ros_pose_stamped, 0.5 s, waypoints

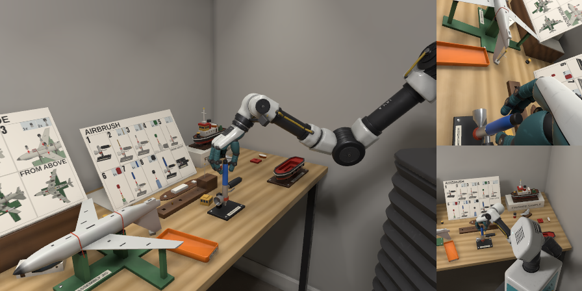R 570 -314 155, -1 0 -100, 95 31 -1, 23, tips 15 28 124, 23 66 125, 6 66 125, -10 40 66, -21 39 59. Base. Camera 641 625 538, -5 -95 -31, -100 5 0
pose: {position: {x: 0.5697, y: -0.3136, z: 0.1552}, orientation: {x: -0.588, y: -0.809, z: 0.002, w: 0.002}}
gripper: {position: 0.0228}
thumb: {thumb_x: 0.0148, thumb_y: 0.0279, thumb_z: 0.1244}
index: {index_x: 0.0234, index_y: 0.0658, index_z: 0.1252}
middle: {middle_x: 0.0062, middle_y: 0.0656, middle_z: 0.1252}
ring: {ring_x: -0.0099, ring_y: 0.0401, ring_z: 0.0662}
little: {little_x: -0.0213, little_y: 0.0394, little_z: 0.0595}
base: {forward: 0.0000, left: 0.0000, turn_left: 0.000}

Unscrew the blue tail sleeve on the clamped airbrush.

pose: {position: {x: 0.5701, y: -0.3126, z: 0.1546}, orientation: {x: -0.921, y: -0.390, z: 0.002, w: 0.001}}
gripper: {position: 0.0232}
thumb: {thumb_x: 0.0156, thumb_y: 0.0287, thumb_z: 0.1247}
index: {index_x: 0.0233, index_y: 0.0664, index_z: 0.1251}
middle: {middle_x: 0.0061, middle_y: 0.0661, middle_z: 0.1252}
ring: {ring_x: -0.0099, ring_y: 0.0401, ring_z: 0.0656}
little: {little_x: -0.0207, little_y: 0.0396, little_z: 0.0590}
